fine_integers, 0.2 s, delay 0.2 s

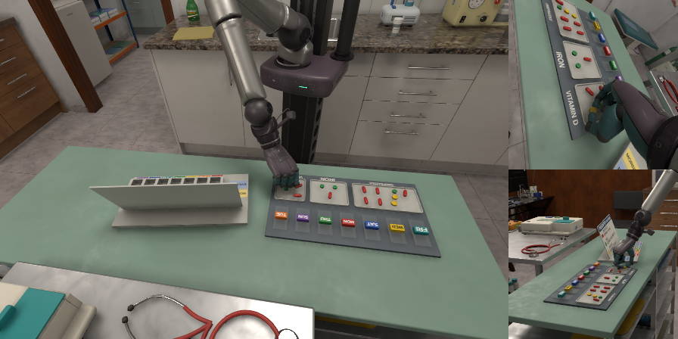R 471 167 815, -1 -4 -100, 40 92 -5, 4, tips 17 33 107, 18 59 108, 6 43 69, -10 41 62, -21 40 56. Base. Camera 988 385 1414, -61 -38 -69, -50 87 -4
47108,16721,81511,-6356,-30710,732,369,1715,3267,10663,1816,5926,10781,641,4346,6941,-1008,4082,6192,-2142,3962,5581,0,0,0

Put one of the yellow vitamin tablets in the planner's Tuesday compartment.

48397,13387,85381,-7585,-30428,572,128,1717,3416,10547,1809,5739,10721,631,4346,7000,-1021,4093,6198,-2108,3957,5603,-9,13,0
